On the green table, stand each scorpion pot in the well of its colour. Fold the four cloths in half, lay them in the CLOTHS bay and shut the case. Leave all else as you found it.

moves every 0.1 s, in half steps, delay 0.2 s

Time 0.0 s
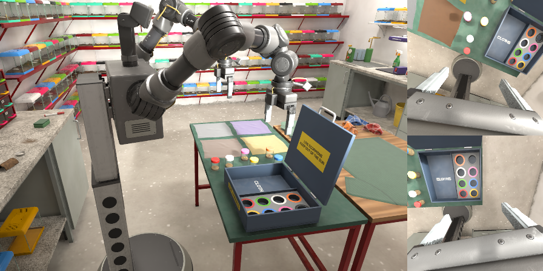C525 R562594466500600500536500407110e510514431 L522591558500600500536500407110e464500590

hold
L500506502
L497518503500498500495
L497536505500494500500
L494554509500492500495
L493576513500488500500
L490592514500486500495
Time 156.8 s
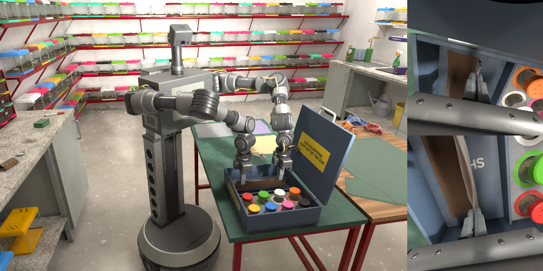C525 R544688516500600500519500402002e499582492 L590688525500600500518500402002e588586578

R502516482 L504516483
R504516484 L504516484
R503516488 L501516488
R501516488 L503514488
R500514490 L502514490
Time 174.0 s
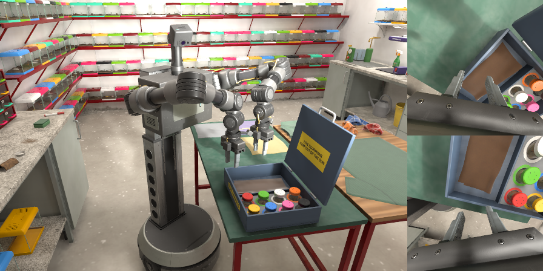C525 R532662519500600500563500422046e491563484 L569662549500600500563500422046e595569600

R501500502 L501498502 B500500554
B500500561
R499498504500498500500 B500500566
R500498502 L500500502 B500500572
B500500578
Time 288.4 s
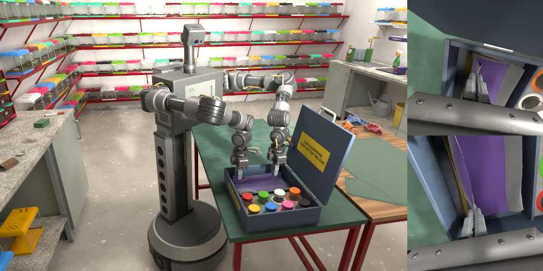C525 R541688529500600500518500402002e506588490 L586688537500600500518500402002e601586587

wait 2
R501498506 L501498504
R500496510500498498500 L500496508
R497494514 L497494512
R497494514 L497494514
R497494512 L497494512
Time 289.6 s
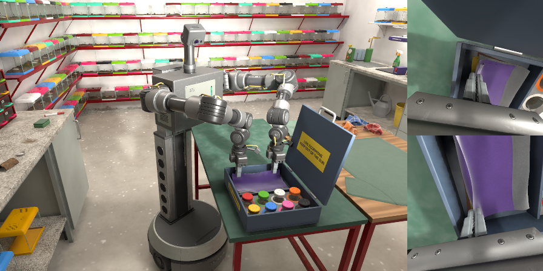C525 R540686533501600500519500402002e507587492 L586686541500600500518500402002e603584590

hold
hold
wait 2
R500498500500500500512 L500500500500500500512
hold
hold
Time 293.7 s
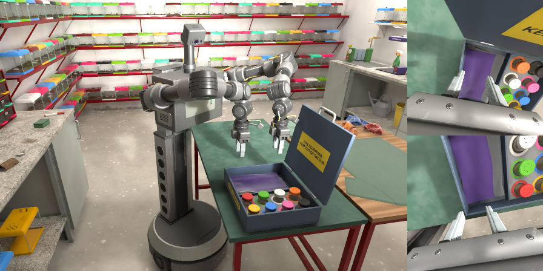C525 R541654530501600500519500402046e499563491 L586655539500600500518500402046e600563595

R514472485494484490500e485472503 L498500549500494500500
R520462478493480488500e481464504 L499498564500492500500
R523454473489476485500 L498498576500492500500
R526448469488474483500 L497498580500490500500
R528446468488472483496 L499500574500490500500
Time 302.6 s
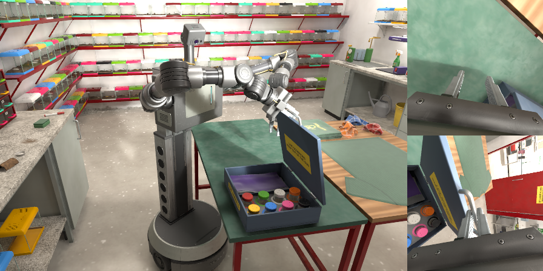C525 R588599506581557515556418510010e470553478 L597659597500600499551499414046e619566649

R451520490
R457518490
R469514492
R479510495
L500500498
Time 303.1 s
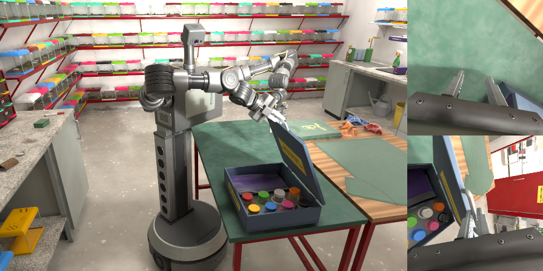C525 R576603504581557516556418510010e460555473 L597659597500600499551499414046e619566649

R497502497
hold
hold
R495504497
R487508495498502501500
R477514494 L500500502
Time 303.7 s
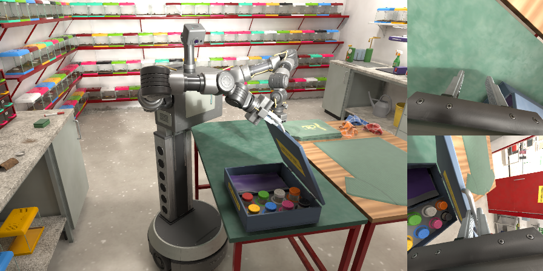C525 R574604503581557516556418510010e459556472 L597659597500600499551499414046e619566648

R469518492
R459526490 L500500500
R451532490e456516485
R447538489e452520484
R447540489e452524484
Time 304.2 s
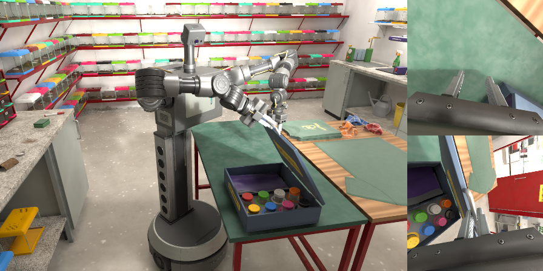C525 R566609502580558515557418510010e451559469 L597659597500600499551499414046e619566649

R449542490e453530482
R449544490e454532485
R451548488e458530488
R453550489
R455550489
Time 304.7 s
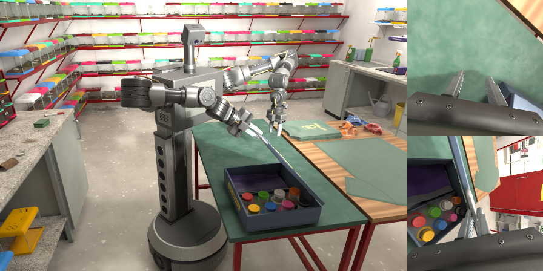C525 R553619500580558514557418510009e440566466 L597659597500600499551499414046e619566649

R457552490
R459554490
R461556491
R463556491
R467558492
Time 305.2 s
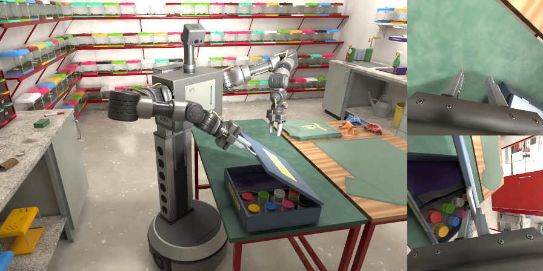C525 R542632497580558514557418511010e430576463 L597659597500600499551499414046e619566649

R469560492e470538497
R469560492e476540498
R473560491e476540498
R475562492e480542499
R477566492e484544500
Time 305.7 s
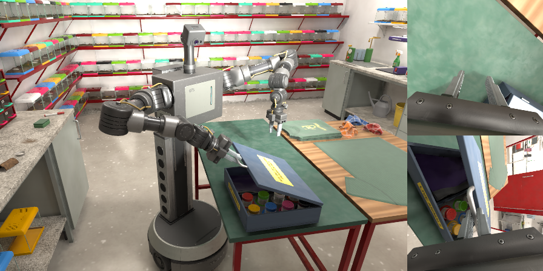C525 R534646496580558514557418511010e423587462 L597659597500600499551499414046e619566649

R479564493e485542501
R483564494e488542499
R485562494e493540502
R489556495e494536501
R491548496500500500500e500530502
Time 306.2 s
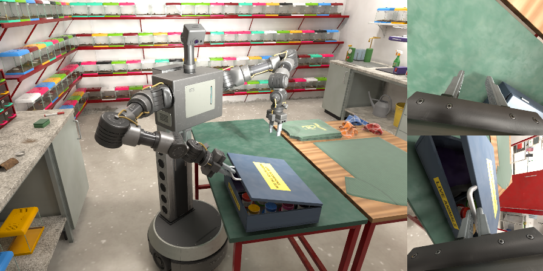C525 R529663495580558514557418511010e420597462 L597659597500600499551499414046e619566649

R493536496e502516500
R495524497e502510500
R497514495
R497504495
L499498498
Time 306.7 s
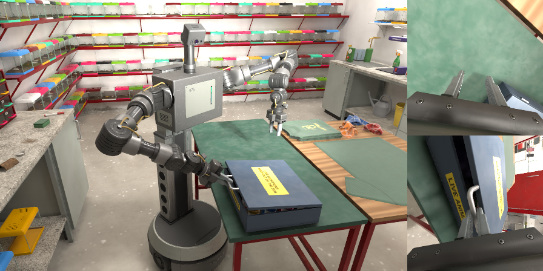C525 R528673495580558515557418511010e420603462 L597659597500600499551499414046e619566649

hold
hold
hold
R497500495502502499500
R497504495
R497506495
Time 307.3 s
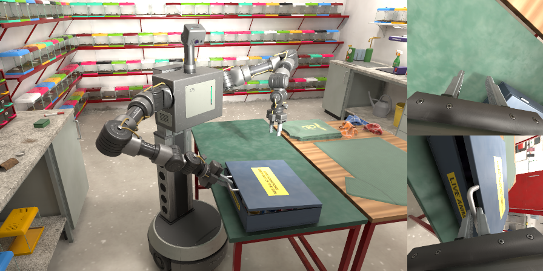C525 R528673495580558515557418511010e420603463 L597659597500600499551499414046e619566649

R497506497
R497508497
R497508497
R497506497
R497506497
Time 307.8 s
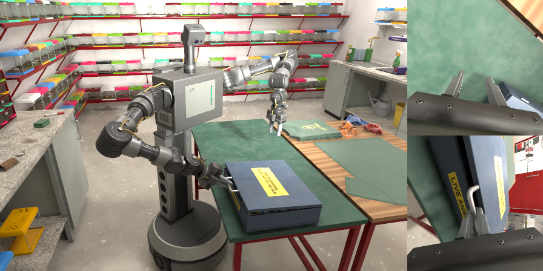C525 R527675495581557515556418510010e420604463 L597659597500600499551499414046e619566648

R497508497 L498500501
R497508497
R497508497
R497508497 L500498500
R497508497
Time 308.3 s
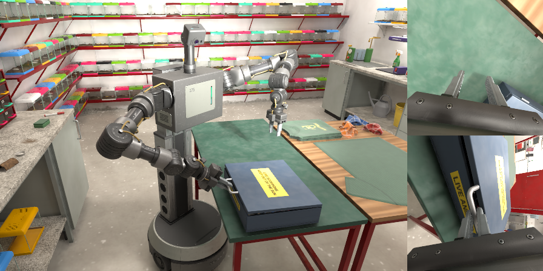C525 R527677495581557515556418510010e420606463 L597659597500600499551499414046e619566649

R499506498
R499506498
R499506498
R499508498
R499510498
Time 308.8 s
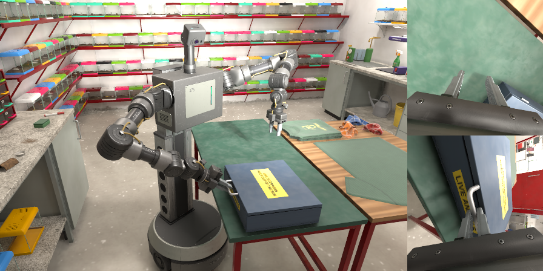C525 R527679495581557515556418510010e421607463 L597659597500600499551499414046e619566649

R500500500500500500500
R499500498
hold
hold
hold
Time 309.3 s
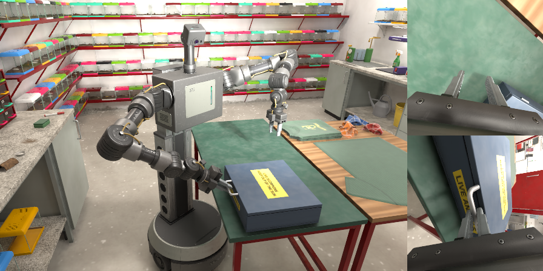C525 R527679495581557515555418511010e420607463 L597659597500600499551499414046e619566649

hold
R499500498501502502514
hold
R497500497
R499500498
hold
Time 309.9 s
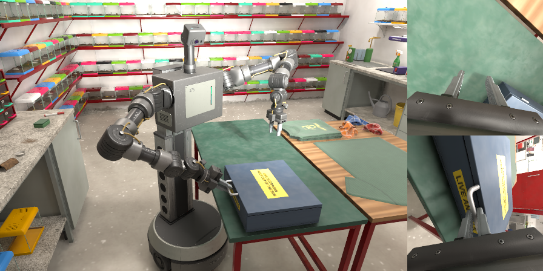C525 R527679494581557514556418510023e420607463 L597659597500600499551499414046e619566649

hold
hold
R494494501
R488490499
R478484497
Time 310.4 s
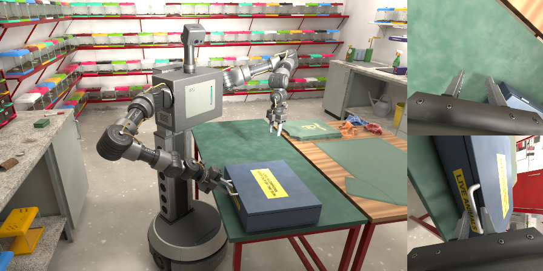C525 R527679494581557515557418510024e420607463 L597659597500600499551499414046e619566649

R470480495500500500506
R465472493
R461466493500500500520
R457460492
R455456491500500500514
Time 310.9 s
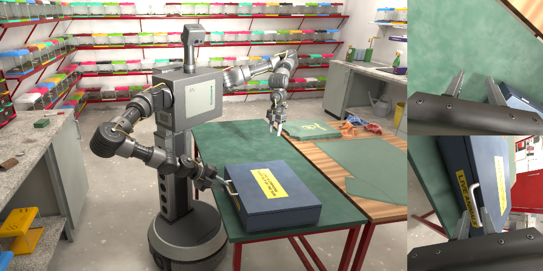C525 R520674493581557514557418510036e410603465 L597659597500600499551499414046e619566649

R454452493
R454452493500500500509
R458458494
R465464493500498500504
R475474494
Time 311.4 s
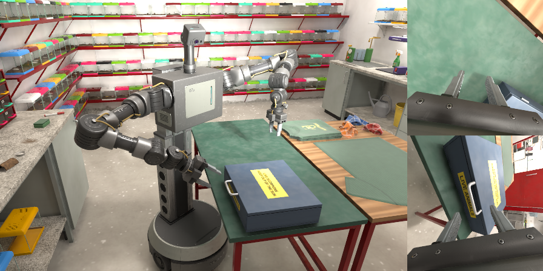C525 R509663491581557514556418510066e394598471 L597659597500600499551499414046e619566649

R483480496
hold
hold
R500500500
hold
